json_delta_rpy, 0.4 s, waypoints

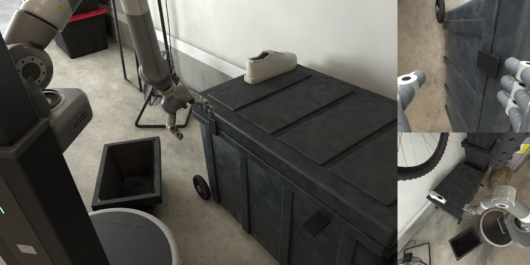R 458 -285 589, 30 -30 -91, 64 -64 42, 120, tips 0 -73 176, 30 71 178, 0 71 178, -30 70 178. Camera -567 -595 1273, 79 23 -57, 20 -97 -10

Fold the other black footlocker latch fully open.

{"arm": {"position": {"x": 4.2, "y": -7.4, "z": -16.1}, "rotation": {"roll": 0.0, "pitch": -0.1, "yaw": 0.1}, "thumb": {"thumb_x": 0.0, "thumb_y": 0.3, "thumb_z": -0.1}, "index": {"index_x": 0.0, "index_y": 0.3, "index_z": 0.1}, "middle": {"middle_x": 0.0, "middle_y": 0.0, "middle_z": 0.2}, "ring": {"ring_x": 0.0, "ring_y": 0.3, "ring_z": 0.0}}}
